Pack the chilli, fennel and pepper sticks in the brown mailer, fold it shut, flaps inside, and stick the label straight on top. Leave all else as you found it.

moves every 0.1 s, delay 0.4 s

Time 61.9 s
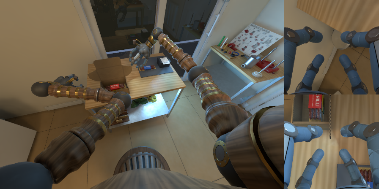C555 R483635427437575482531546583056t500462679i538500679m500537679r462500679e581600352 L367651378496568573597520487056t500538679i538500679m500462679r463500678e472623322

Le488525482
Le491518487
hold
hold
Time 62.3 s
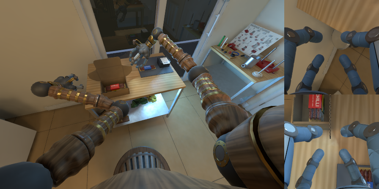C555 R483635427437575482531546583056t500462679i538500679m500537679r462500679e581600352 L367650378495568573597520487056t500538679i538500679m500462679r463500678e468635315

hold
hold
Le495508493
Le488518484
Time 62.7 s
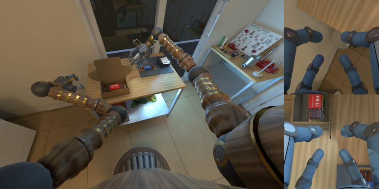C555 R483635427437576482531546583056t500462679i538500679m500537679r462500679e581600352 L367650378496568573597520487056t500538679i538500679m500462679r463500678e465642309

Le484523480
Le482523479
Le481522479
Le481520480
Le481518480
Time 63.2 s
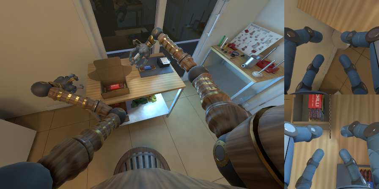C555 R483635427437575482531546583056t500462679i538500679m500537679r462500679e581600352 L367651378496568573597520487056t500538679i538500679m500462679r463500678e462646306

Le481516480
Le481514481
Le481513482
L500499499e482511483
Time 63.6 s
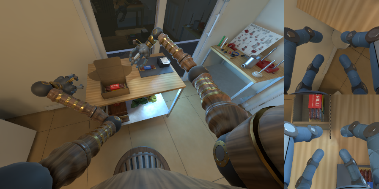C555 R483635427437576482531546583056t500462679i538500679m500537679r462500679e581600352 L367650379495569573597520487056t500538679i538500679m500462679r463500678e454656297

Le482510484
Le483509485
Le484508486
Le484506487
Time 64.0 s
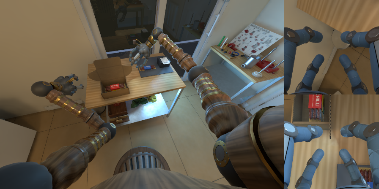C555 R483635427437576482531546583056t500462679i538500679m500537679r462500679e581600352 L367650379496568573597520487056t500538679i538500679m500462679r463500678e446662288

Le485505487
Le486505488
Le486504489
Le488503491
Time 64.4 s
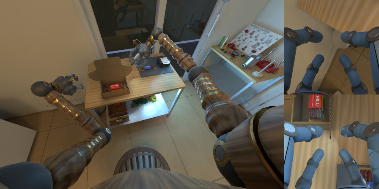C555 R483635427437576482531546583056t500462679i538500679m500537679r462500679e581600352 L367650379495568573597520487056t500538679i538500679m500462679r463500678e438666281

hold
hold
L501499499
hold
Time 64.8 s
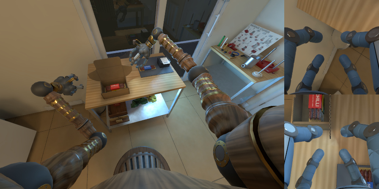C555 R483635427437576482531546583056t500462679i538500679m500537679r462500679e581600352 L367650379496568573597520487056t500538679i538500679m500462679r463500678e432669275

hold
L501496501498501499500
L501493503497503497500
R500499499 L502489506495506494500
L503487508493508492500
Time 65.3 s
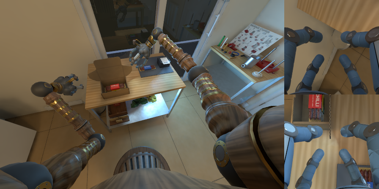C555 R483635427437576482531546583056t500462679i538500679m500537679r462500679e581600352 L367651379496568573597520487056t500538679i538500679m500462679r463500678e430669274

L504484510492509492500e481476538
L503484509492509492500e471478527
L501485507494506494500e462486509
L500489504497504496500e460493494
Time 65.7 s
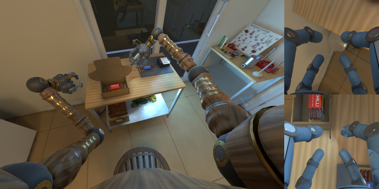C555 R483635427437576482531546583056t500462679i538500679m500537679r462500679e581600352 L368648381505572569597512480056t500538679i538500679m500462679r463500678e428665281

L501495501497503496500e463497487
L503496502498503496500e469495490
L503495503498504496500e475493495
L503493504497505496500e473489498
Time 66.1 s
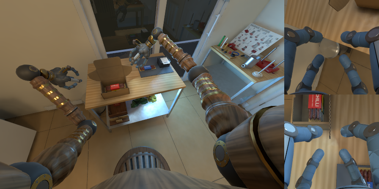C555 R483635427437576482531546583056t500462679i538500679m500537679r462500679e581600352 L370642384519578560595500469056t500538679i538500679m500462679r463500678e416657291

L505492507495506494500e463483499
L507491510493508492500e459477501
L509493511492509490500e463474505
L511494511492509490500e470473509
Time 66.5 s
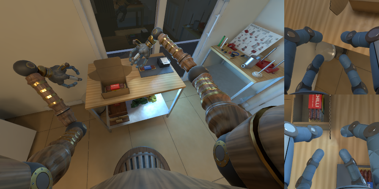C555 R483635427437576482531546583056t500462679i538500679m500537679r462500679e582600352 L371640386527579555593494464056t500538679i538500679m500462679r463500678e402655288

L512495512493509491500e476473512
L513494512493509491500e480471514
L513494512493509491500e483470516
L512495511493508492500e487472517
